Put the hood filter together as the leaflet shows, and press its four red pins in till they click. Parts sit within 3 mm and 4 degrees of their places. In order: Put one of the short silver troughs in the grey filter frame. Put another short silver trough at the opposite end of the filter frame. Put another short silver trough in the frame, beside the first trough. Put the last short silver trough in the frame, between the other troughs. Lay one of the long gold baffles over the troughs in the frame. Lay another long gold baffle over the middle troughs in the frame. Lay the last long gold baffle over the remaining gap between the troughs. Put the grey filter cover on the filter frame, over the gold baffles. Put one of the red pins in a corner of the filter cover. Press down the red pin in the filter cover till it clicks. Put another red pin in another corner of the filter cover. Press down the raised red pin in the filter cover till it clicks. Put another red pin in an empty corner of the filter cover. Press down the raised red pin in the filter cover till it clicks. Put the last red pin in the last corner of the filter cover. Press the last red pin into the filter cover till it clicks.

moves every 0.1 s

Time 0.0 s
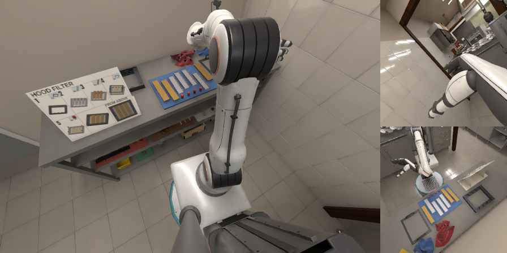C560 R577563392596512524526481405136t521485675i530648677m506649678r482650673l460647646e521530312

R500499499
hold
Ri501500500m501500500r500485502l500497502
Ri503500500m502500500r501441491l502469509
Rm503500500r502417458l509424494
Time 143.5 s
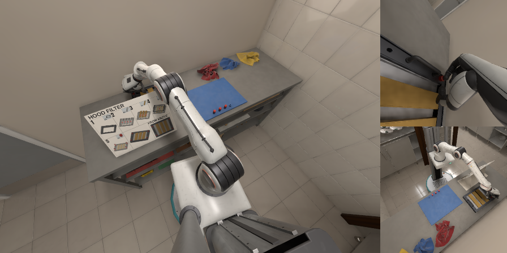C560 R386684441493592539401498486011t524543655i526588652m509562605r486557593l470556584e478584347

R504519497
Ri498507507
Ri498507508
Ri497508509
Ri497509510
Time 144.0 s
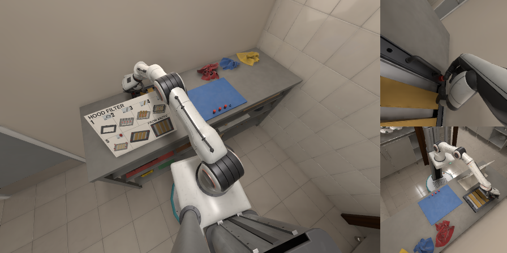C559 R386683441492592539401498486011t524543655i525588653m509562605r486557593l470556584e478584348

R504519497i497510510
R504514497i497511510
R504505498i497512510
R503489498
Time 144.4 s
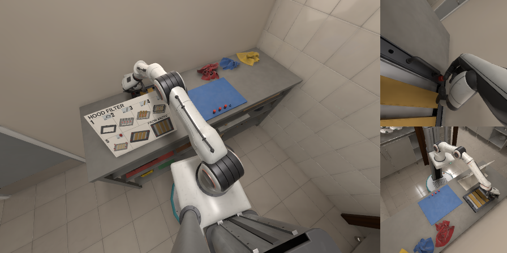C560 R387682440493592538401499485013t524543655i524591659m509562605r486557593l470556584e479583347

R505473499i497511507
R518466502i499503500
R535470504500501500500i501493495
R548485505499502500500i502492494
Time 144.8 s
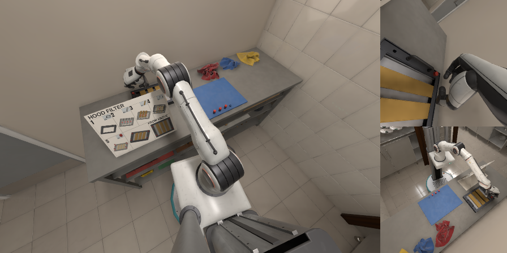C560 R398670442494592539401499486015t524542655i523595660m509562605r486557593l470556584e484572345

R554495506499503500500i501494495
R556499507499503500500
R556499507499503499500
R556499505499503499500i500499500
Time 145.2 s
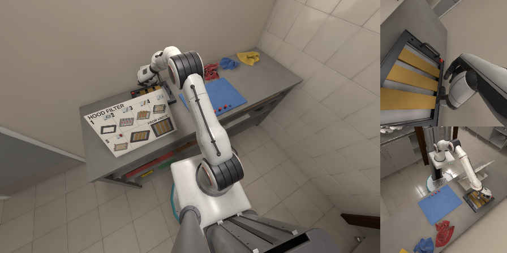C560 R421670445496592538400499491013t524543655i524592656m509562605r486557593l470556584e495563344

R556500501499503499500
R556500498499503499500
R556500495499504500500
R555499492499504500500
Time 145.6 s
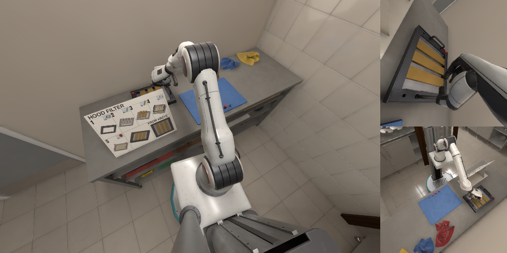C560 R446670444497592538400499496013t524543655i524591657m509562605r486557593l470556584e506555342

R554499489499504499500
R554500487498504499500
R553500485498504499500
R553500485499504499500
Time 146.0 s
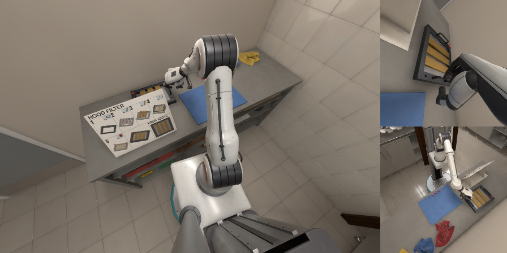C560 R469670439499593537400499502013t524543655i524591657m509562605r486557593l470556584e516547338

R552500484499504499500
R553500484498504499500
R553499485498504499500
R554500484499504499500
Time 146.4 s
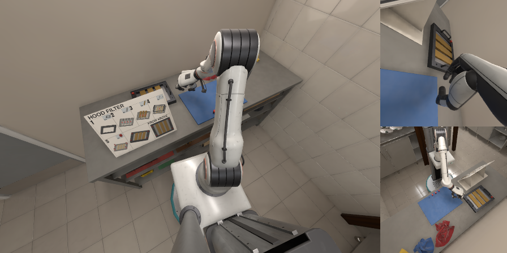C560 R493670432502593536400499508013t524543655i524591657m509562605r486557593l470556584e525542333

R552500483499504499500
R552500483498505499500
R552500483498504499500
R552500483498504499500
